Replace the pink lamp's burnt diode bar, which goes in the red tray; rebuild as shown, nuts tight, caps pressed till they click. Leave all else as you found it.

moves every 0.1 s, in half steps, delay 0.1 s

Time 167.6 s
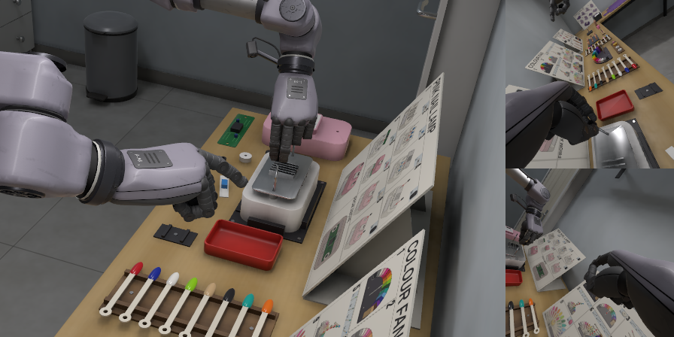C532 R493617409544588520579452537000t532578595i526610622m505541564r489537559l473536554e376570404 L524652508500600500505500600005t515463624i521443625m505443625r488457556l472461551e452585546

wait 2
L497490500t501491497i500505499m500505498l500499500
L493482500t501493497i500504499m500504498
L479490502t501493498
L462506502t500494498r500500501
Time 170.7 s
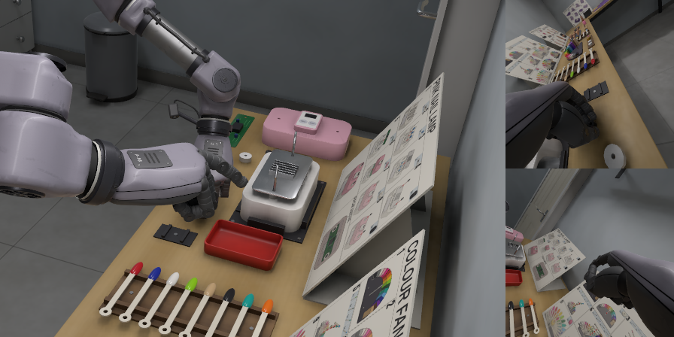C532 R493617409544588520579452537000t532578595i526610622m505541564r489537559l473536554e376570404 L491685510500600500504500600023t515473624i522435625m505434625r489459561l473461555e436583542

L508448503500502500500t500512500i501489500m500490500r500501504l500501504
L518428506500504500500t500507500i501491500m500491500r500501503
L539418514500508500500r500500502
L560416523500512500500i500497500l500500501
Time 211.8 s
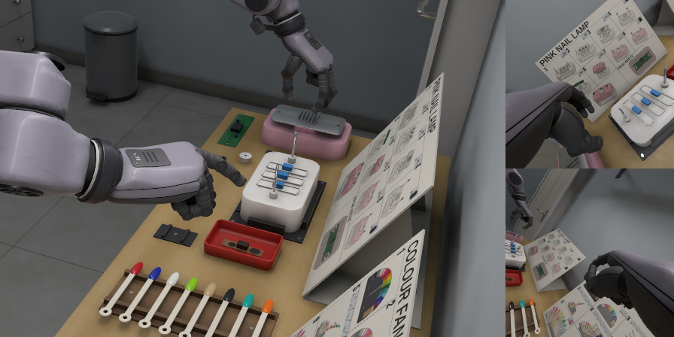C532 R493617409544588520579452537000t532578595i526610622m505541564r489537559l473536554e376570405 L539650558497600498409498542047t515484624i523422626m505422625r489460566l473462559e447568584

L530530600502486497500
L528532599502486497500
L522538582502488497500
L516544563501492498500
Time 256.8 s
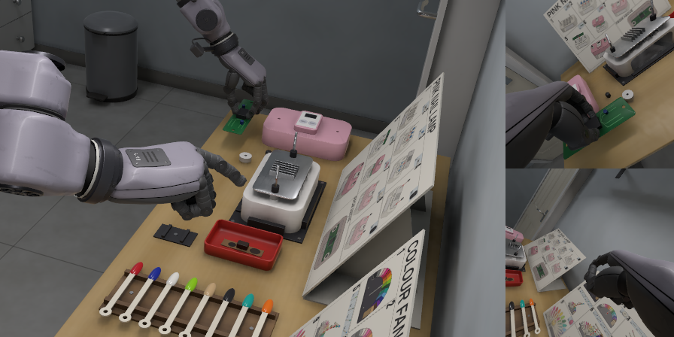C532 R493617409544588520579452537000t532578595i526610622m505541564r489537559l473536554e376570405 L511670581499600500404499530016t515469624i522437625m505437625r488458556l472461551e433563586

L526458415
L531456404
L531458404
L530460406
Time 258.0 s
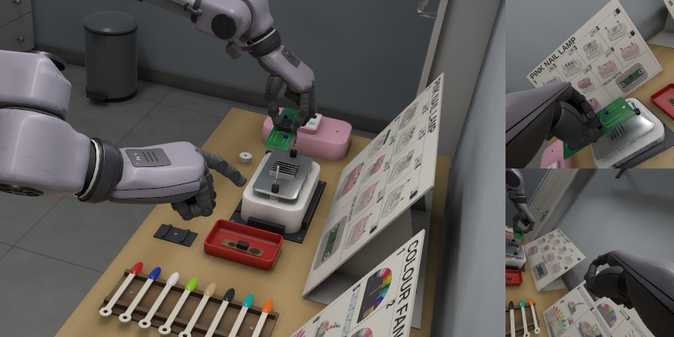C532 R493617409544588520579452537000t532578595i526610622m505541564r489537559l473536554e376570405 L529648526500600500404500529016t515469624i522437625m505437625r488458556l472461551e429580544

L505522486
L501518498
L500512500
hold
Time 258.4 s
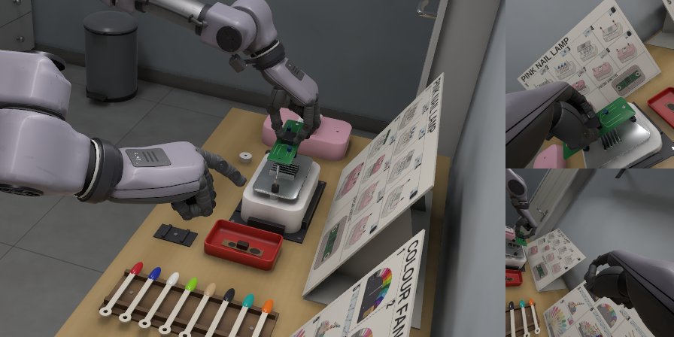C532 R493617409544588520579452537000t532578595i526610622m505541564r489537559l473536554e376570405 L530652523500600500404500529016t515469624i522437625m505437625r488458556l472461551e430581542

L500502500
hold
Lt503480493i499511496m500508497r500499499l500499500
hold
hold
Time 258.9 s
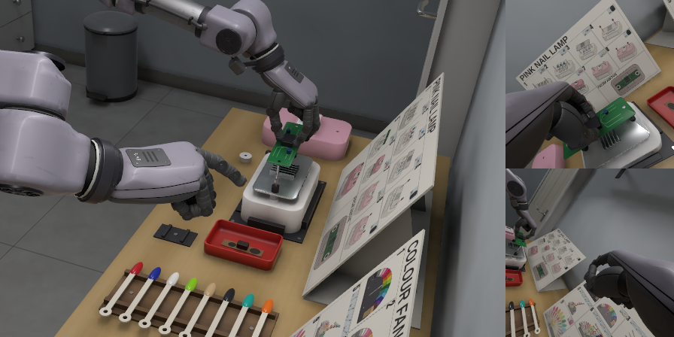C532 R493617409544588520579452537000t532578595i526610622m505541564r489537559l473536554e376570405 L530652523500600500404500529016t515469624i522437625m505437625r488457556l472460551e430581542

hold
L500504500497500500500
L500506500496502499500
L500508500497502500500
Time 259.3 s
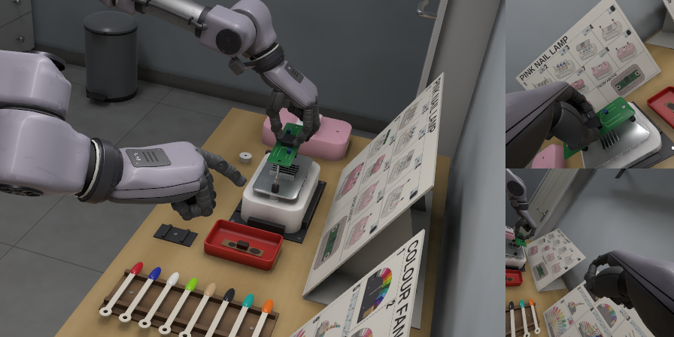C532 R493617409544588520579452537000t532578595i526610622m505541564r489537559l473536554e376570405 L530653523500600499404501529016t515469624i522437625m505437625r488457555l472460551e430581543

L498510499
L500510500
L500508500
L500508500
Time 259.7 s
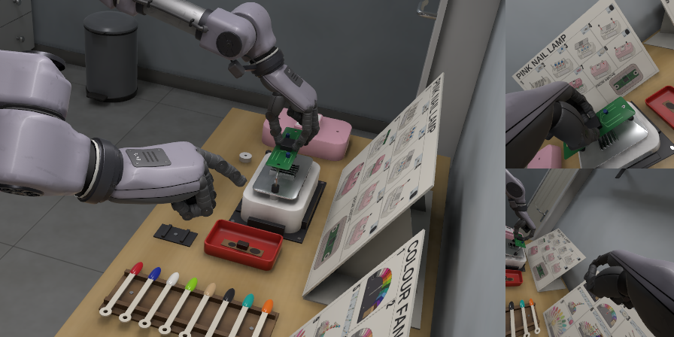C532 R493617409544588520579452537000t532578595i526610622m505541564r489537559l473536554e376570405 L530655523500600498404501530016t515469624i522437625m505437625r488457555l472460551e431581543

L500508500
L500504500
hold
hold
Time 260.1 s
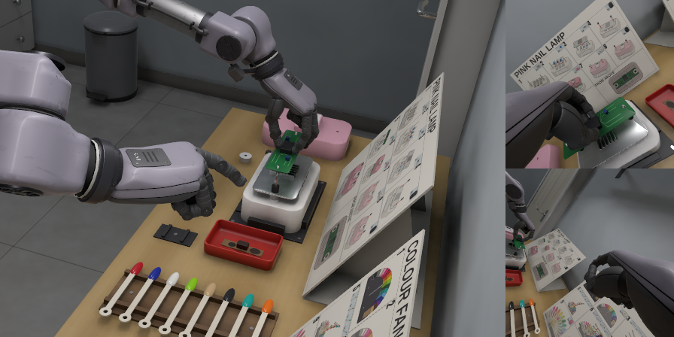C532 R493617409544588520579452537000t532578595i526610622m505541564r489537559l473536554e376570405 L530656523500600498404501530016t515469624i522437625m505437625r488457555l472460551e431582543

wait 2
L500510500
L500520500
L500532500
L500538500
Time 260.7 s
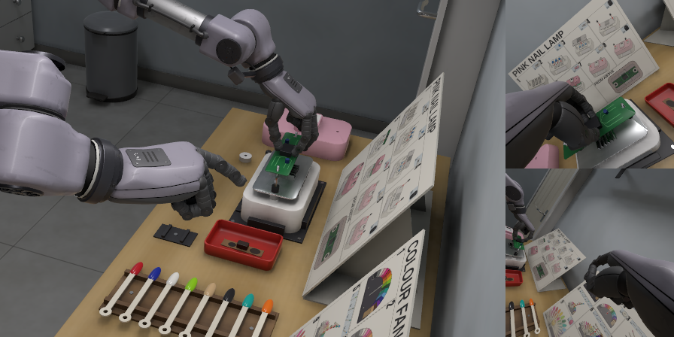C532 R493617409544588520579452537000t532578595i526610622m505541564r489537559l473536554e376570405 L530659523500600498404501530016t515469624i522437625m505437625r488457555l472460551e433582542

L500532500
L500522500
hold
L500504500
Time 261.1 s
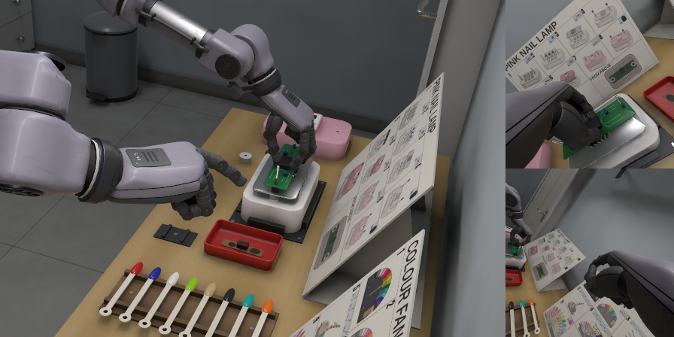C532 R493617409544588520579452537000t532578595i526610622m505541564r489537559l473536554e376570405 L530665523500600498404500530016t515469624i522437625m505437625r488457555l472460551e435583541

hold
hold
Lt502485496i499509498m500506498
Lt500495499i500503499m500502499
Lt500501500i500499500m500499500
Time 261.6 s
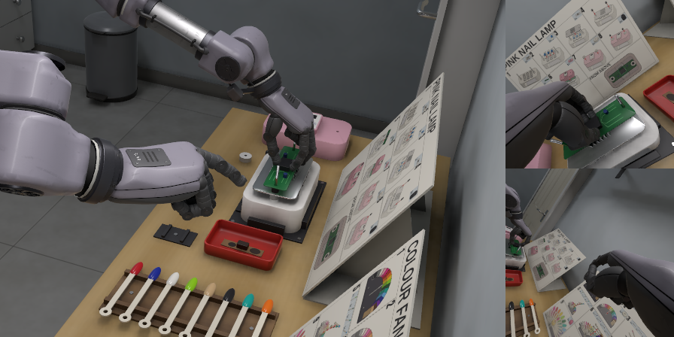C532 R493617409544588520579452537000t532578595i526610622m505541564r489537559l473536554e376570405 L530665523500600498404501530018t515470624i522437625m505437625r488457555l472460551e435583541

hold
Li500499500m500499500
Lt500501500i500499500m500499500
L500500500500498500500t500503500i500497500m500497500
L500498500t500507500i501493500m500492500r500501503l500501502
L500488500t500511500i501490500m500490500r500501505l501502505
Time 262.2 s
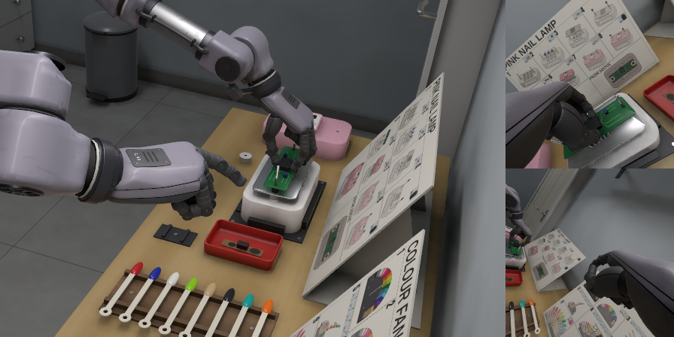C532 R493617409544588520579452537000t532578595i526610622m505541564r489537559l473536554e376570405 L530665523500600498404501529024t515473624i522434625m505433625r488457555l472460551e435583541

L500474503t500511500i501489500m500490500r500501506l501502506
L502458511500502500500t500511500i501490500m500490500r500501506l500501505
L505446523t500510500i501490500m500490500r500501505l500500503
L514452549r500501504l500500502
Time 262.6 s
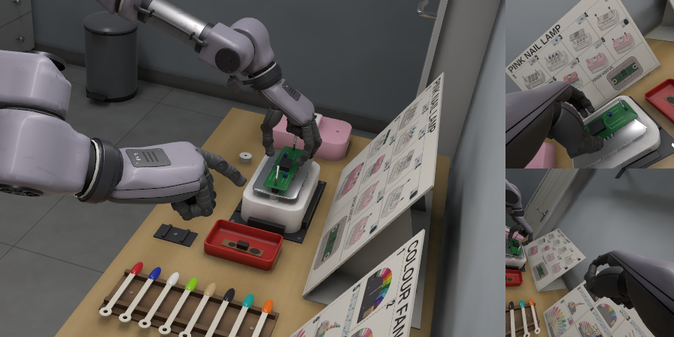C532 R493617409544588520579452537000t532578595i526610622m505541564r489537559l473536554e376569405 L530657525500600498404501529054t515488624i524419625m505418625r489459564l473462558e432581545

L521470574
L527486593502500501500
L528498601
L529510607
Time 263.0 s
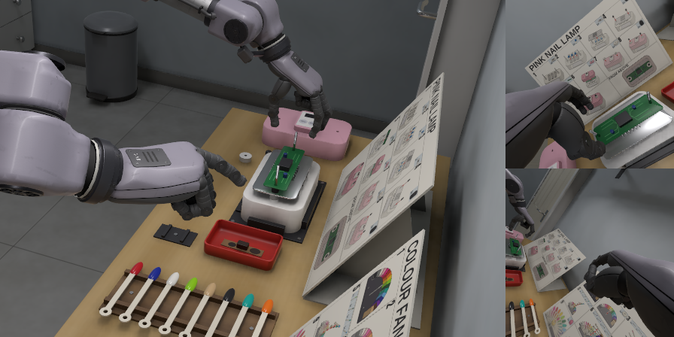C532 R493617409544588520579452537000t532578595i526610622m505541564r489537559l473536554e376569405 L535653544500600499404500530061t515491624i524415625m505415625r489460566l473462559e438577565

L528518606501500498500
L529522607
L530524603
L528524601503498500500
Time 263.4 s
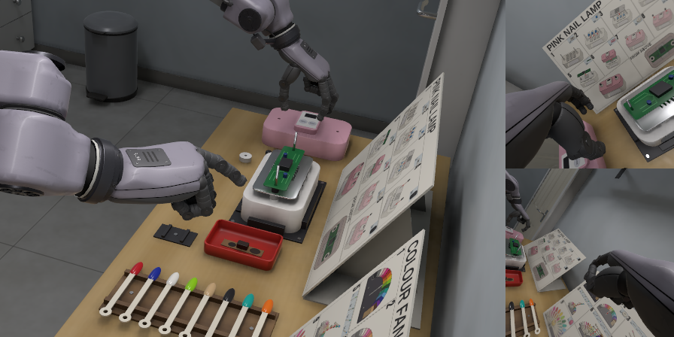C532 R493617409544588520579452537000t532578595i526610622m505541564r489537559l473536554e376569405 L542657567500600499404500530061t515491624i524415625m505415625r489460566l473462559e448571581

L526526597
L521534581
L517538559
L510538531
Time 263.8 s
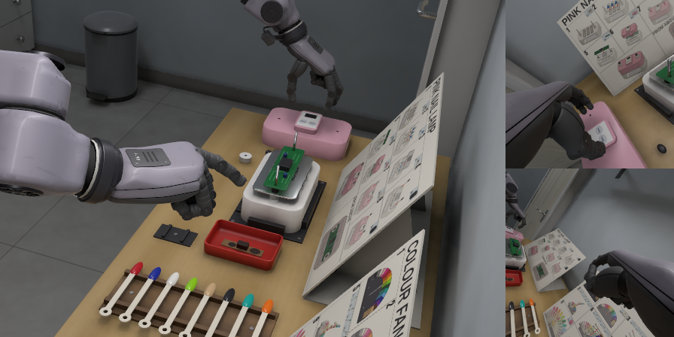C532 R493617409544588520579452537000t532578595i526610622m505541564r489537559l473536554e376570405 L547665585500600500404500529061t515491624i524415625m505415625r489460566l473462559e459569584

L503530512
L500520503
L500512500
hold
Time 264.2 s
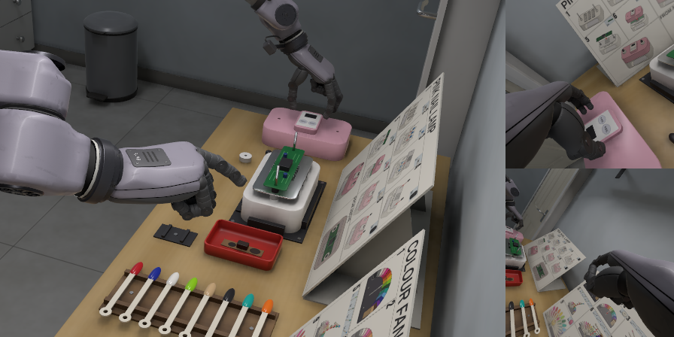C532 R493617409544588520579452537000t532578595i526610622m505541564r489537559l473536554e376570405 L547669586500600500404500529061t515491624i524415625m505415625r489460566l473462559e462570581

L498504499
hold
hold
hold
